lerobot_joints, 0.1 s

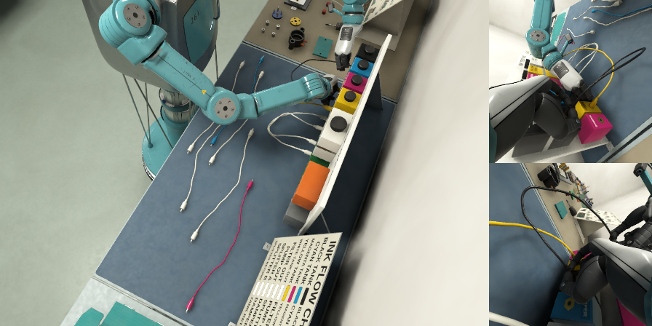R joints 52 7 -58 60 61 -40 -57, 579 42 53, 43 7 -90, 11 99 12, 1, tips 19 35 106, 19 57 108, 7 45 62. L joints 62 27 -54 72 83 -63 -76, 586 113 145, 40 -5 -92, 12 99 0, 0, tips 19 -36 106, 19 -57 108, 7 -45 62. Torso joints 393. Base. Camera 485 -784 1088, -9 42 -90, 94 33 6
{"right_j1.pos": 52.4, "right_j2.pos": 6.6, "right_j3.pos": -58.4, "right_j4.pos": 60.4, "right_j5.pos": 60.7, "right_j6.pos": -40.2, "right_j7.pos": -56.7, "right_grip.pos": 1, "right_thumb_x.pos": 19.2, "right_thumb_y.pos": 35.3, "right_thumb_z.pos": 105.8, "right_index_x.pos": 19.5, "right_index_y.pos": 56.6, "right_index_z.pos": 108.3, "right_middle_x.pos": 6.6, "right_middle_y.pos": 45.0, "right_middle_z.pos": 62.4, "left_j1.pos": 61.7, "left_j2.pos": 27.0, "left_j3.pos": -54.3, "left_j4.pos": 71.8, "left_j5.pos": 83.0, "left_j6.pos": -63.2, "left_j7.pos": -76.0, "left_grip.pos": 0, "left_thumb_x.pos": 19.3, "left_thumb_y.pos": -36.0, "left_thumb_z.pos": 106.1, "left_index_x.pos": 18.6, "left_index_y.pos": -57.2, "left_index_z.pos": 108.3, "left_middle_x.pos": 6.8, "left_middle_y.pos": -45.2, "left_middle_z.pos": 62.5, "t1.pos": 393.0, "forward.pos": 0.0, "left.pos": 0.0, "turn_left.pos": 0.0}

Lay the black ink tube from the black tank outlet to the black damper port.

{"right_j1.pos": 52.7, "right_j2.pos": 6.7, "right_j3.pos": -58.2, "right_j4.pos": 60.2, "right_j5.pos": 60.9, "right_j6.pos": -40.2, "right_j7.pos": -57.0, "right_grip.pos": 0, "right_thumb_x.pos": 20.2, "right_thumb_y.pos": 53.3, "right_thumb_z.pos": 94.8, "right_index_x.pos": 22.6, "right_index_y.pos": 38.2, "right_index_z.pos": 94.6, "right_middle_x.pos": 6.6, "right_middle_y.pos": 44.9, "right_middle_z.pos": 62.4, "left_j1.pos": 62.0, "left_j2.pos": 27.0, "left_j3.pos": -54.0, "left_j4.pos": 71.4, "left_j5.pos": 83.1, "left_j6.pos": -63.1, "left_j7.pos": -76.1, "left_grip.pos": 0, "left_thumb_x.pos": 20.3, "left_thumb_y.pos": -53.9, "left_thumb_z.pos": 95.0, "left_index_x.pos": 22.4, "left_index_y.pos": -39.1, "left_index_z.pos": 95.9, "left_middle_x.pos": 6.8, "left_middle_y.pos": -45.2, "left_middle_z.pos": 62.6, "t1.pos": 393.3, "forward.pos": 0.1, "left.pos": 0.0, "turn_left.pos": 0.0}
